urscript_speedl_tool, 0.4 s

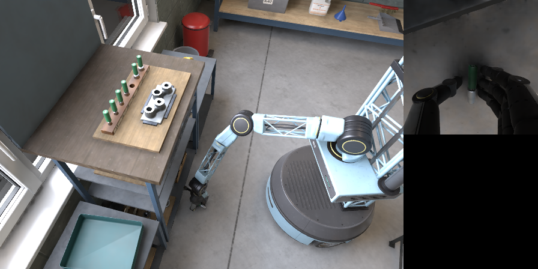R 3 1745 707, 1 100 0, 55 -1 84, 36, tips 0 -31 176, 30 29 178, 0 28 178, -30 28 178. Base. Camera 1771, 1 81 59, 100 -2 0

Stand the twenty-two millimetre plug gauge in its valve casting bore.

speedl(in_tool([0.001, 0.000, 0.005, 0.00, 0.00, 0.00]), a=5)
rq_move(194)
set_thumb([0.000, 0.005, 0.001])
set_index([0.000, -0.004, 0.000])
set_middle([0.000, -0.004, 0.000])
set_ring([0.000, -0.004, 0.000])
set_base([0.000, 0.000, 0.000])
